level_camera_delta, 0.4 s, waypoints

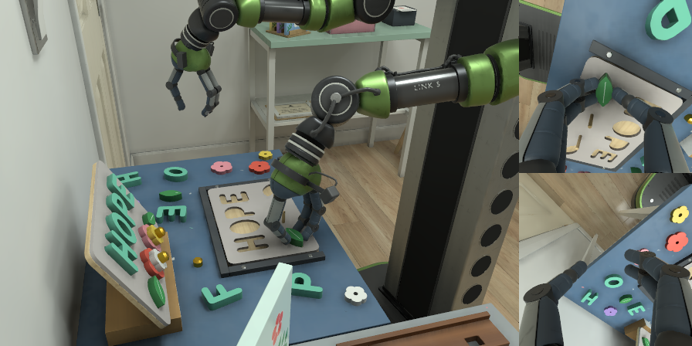R -150 385 982, 0 100 0, 93 0 -38, 50, tips 0 -34 145, 12 33 147, -12 33 147. L 60 480 628, 1 100 0, -82 0 -57, 16, tips 0 16 145, 12 -17 146, -12 -16 146. Base. Camera 1268, 0 50 87, 100 0 0

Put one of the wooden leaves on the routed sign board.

R500500500500500500501t500500500i500500500m500500500 L501497500500502500507t500504500i500496500m500496500 B500500500
